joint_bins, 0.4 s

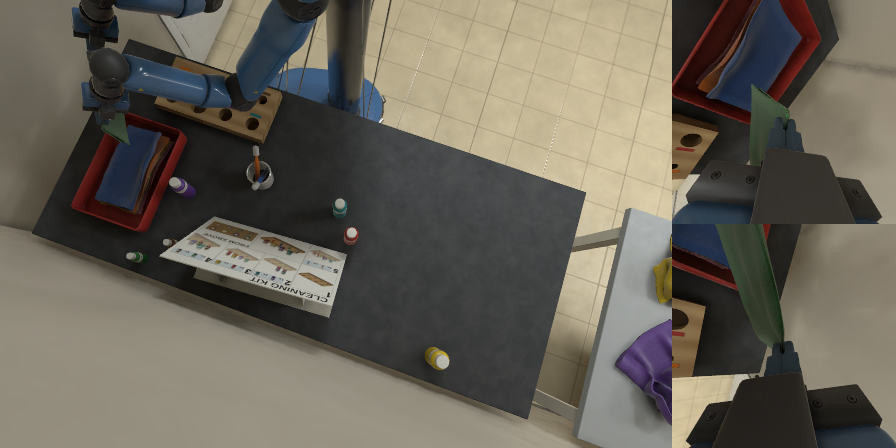R joints -24 27 113 -20 -110 -67, 594 -61 234, 54 -11 -83, 82 -15 55, 5. L joints -8 28 112 2 -107 88, 630 135 235, 54 -10 -83, 82 -16 55, 5. Torso joints 642. Base. Camera 253 784 1188, -7 -16 -98, -92 40 0

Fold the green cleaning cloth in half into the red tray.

114 142 102 109 129 159 0 145 143 99 151 139 96 0 128 128 128 128
